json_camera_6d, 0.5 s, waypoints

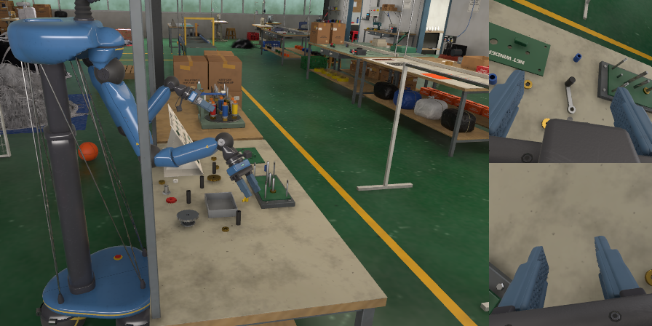R 30 111 1588, 49 87 -6, -58 28 -76, 50. L -171 -273 2050, 82 51 25, 22 12 -97, 94. Base. Camera 1621, 3 -93 -37
{"right": {"position": [0.030, 0.111, 1.588], "rotation": [0.647, -0.409, -0.643, -0.582, 0.281, -0.763], "gripper": 0.050}, "left": {"position": [-0.171, -0.273, 2.050], "rotation": [0.522, -0.853, 0.011, 0.223, 0.124, -0.967], "gripper": 0.094}, "base": [0.000, 0.000, 0.000]}

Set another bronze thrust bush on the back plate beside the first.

{"right": {"position": [-0.056, 0.159, 1.528], "rotation": [0.558, -0.348, -0.754, -0.727, 0.235, -0.646], "gripper": 0.051}, "left": {"position": [-0.172, -0.273, 2.050], "rotation": [0.522, -0.853, 0.011, 0.223, 0.123, -0.967], "gripper": 0.094}, "base": [0.000, 0.000, 0.000]}
